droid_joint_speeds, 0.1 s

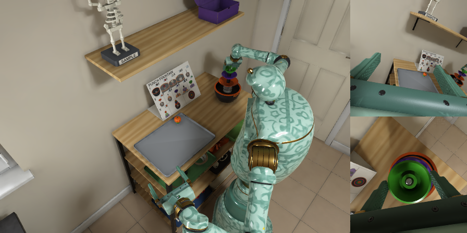R joints 102 115 -98 101 94 -91 -99, 245 -710 273, 17 -37 -91, -91 -41 -1, 86. L joints -4 54 51 112 -82 83 -51, 383 422 498, 70 -71 -7, -69 -70 17, 110. Torso joints 460. Base. Camera 182 870 1289, 22 -68 -70, -96 -27 -4

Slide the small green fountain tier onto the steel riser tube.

[-0.01, 0.01, -0.07, 0.00, -0.06, 0.10, -0.02, 0.26, 0.00, 0.00, 0.00, 0.00, 0.00, 0.00, 0.00, 0.00, 0.000, 0.000, 0.000, 0.00]
